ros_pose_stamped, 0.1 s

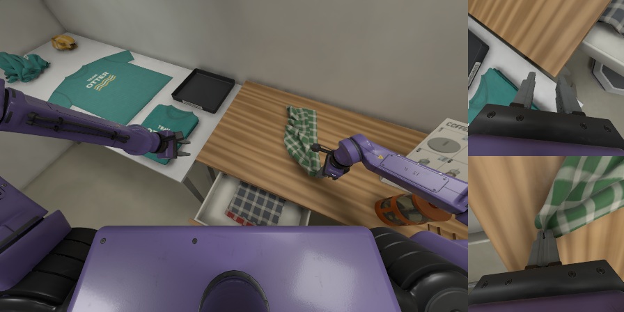R 354 -364 907, 0 0 -100, 90 -43 0, 2. L 441 197 970, 36 -40 -84, -92 -2 -38, 38. Base. Head 0 62. Camera 114 0 1521, 47 0 -88, 0 -100 0
right_pose: {position: {x: 0.3539, y: -0.3638, z: 0.9072}, orientation: {x: -0.847, y: -0.532, z: -0.001, w: 0.001}}
right_gripper: {position: 0.0022}
left_pose: {position: {x: 0.4408, y: 0.1972, z: 0.9704}, orientation: {x: 0.659, y: -0.698, z: 0.279, w: 0.006}}
left_gripper: {position: 0.0378}
base: {forward: 0.0000, left: 0.0000, turn_left: 0.000}
head: {pan: 0.001, tilt: 1.083}

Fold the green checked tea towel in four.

right_pose: {position: {x: 0.3543, y: -0.3640, z: 0.9074}, orientation: {x: -0.847, y: -0.532, z: -0.001, w: 0.001}}
right_gripper: {position: 0.0007}
left_pose: {position: {x: 0.4490, y: 0.1483, z: 0.9713}, orientation: {x: 0.672, y: -0.680, z: 0.292, w: 0.042}}
base: {forward: 0.0001, left: 0.0000, turn_left: 0.000}
